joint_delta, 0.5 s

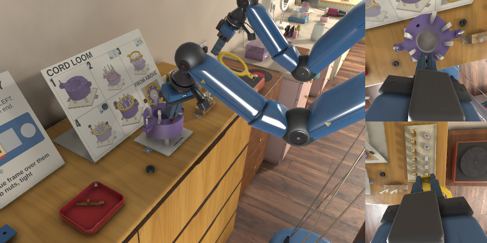R joints 10 25 113 0 -112 0, 600 -308 1194, 43 -8 -90, -18 -98 0, 23. L joints -5 36 87 14 -104 -32, 670 115 1156, 28 -25 -93, -67 -74 0, 8. Torso joints 831. Camera 464 869 1676, 18 -80 -58, -97 -23 2

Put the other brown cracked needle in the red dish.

R500500500500499500486 L500517515502469508493
